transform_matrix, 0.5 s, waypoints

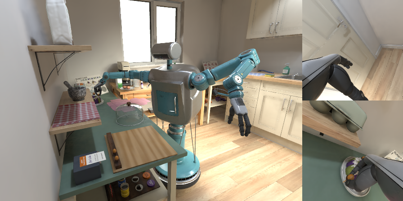R 266 -809 142, 0 1 -100, 47 -88 -1, 5, tips 15 33 124, 15 62 125, 6 45 63. L 349 530 210, 0 0 -100, -73 -68 0, 96, tips 15 12 123, 21 -106 124, 4 -106 125. Base. Camera 1103 659 556, -72 -63 -30, -65 76 -2
right matrix: 0.881 0.473 -0.002 0.266 0.473 -0.881 0.014 -0.809 0.005 -0.014 -1.000 0.142; gripper: 0.005; thumb: 0.015 0.033 0.124; index: 0.015 0.062 0.125; middle: 0.006 0.045 0.063
left matrix: 0.683 -0.731 -0.003 0.349 -0.731 -0.683 0.000 0.530 -0.002 0.002 -1.000 0.210; gripper: 0.096; thumb: 0.015 0.012 0.123; index: 0.021 -0.106 0.124; middle: 0.004 -0.106 0.125
base: 0.000 0.000 0.000

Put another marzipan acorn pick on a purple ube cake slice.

right matrix: 0.905 0.426 -0.004 0.253 0.426 -0.905 0.006 -0.839 -0.001 -0.007 -1.000 0.142; gripper: 0.000; thumb: 0.016 0.042 0.121; index: 0.017 0.054 0.122
left matrix: 0.683 -0.731 -0.002 0.349 -0.731 -0.683 0.001 0.531 -0.002 0.001 -1.000 0.210
